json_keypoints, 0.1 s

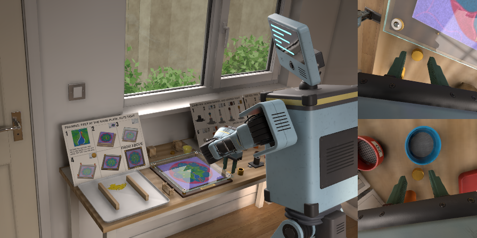R 581 -444 32, 0 0 -100, -100 8 0, 46. L 443 -11 34, -1 1 -100, 98 18 -1, 46. Base. Camera -863 1279 1051, 75 -54 -38, -55 -83 8
{"right": {"points": [580.8, -444.4, 151.8, 614.1, -446.7, 31.9, 548.1, -441.7, 31.8]}, "left": {"points": [444.4, -11.7, 154.2, 475.7, -4.6, 34.0, 411.0, -16.4, 34.5]}, "base": [0.0, 0.0, 0.000]}

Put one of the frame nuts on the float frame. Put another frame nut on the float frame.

{"right": {"points": [579.8, -443.6, 133.8, 613.2, -446.1, 13.9, 547.2, -441.1, 13.7]}, "left": {"points": [443.7, -12.2, 135.2, 475.1, -5.5, 15.0, 410.4, -17.2, 15.4]}, "base": [-0.2, -0.1, 0.000]}
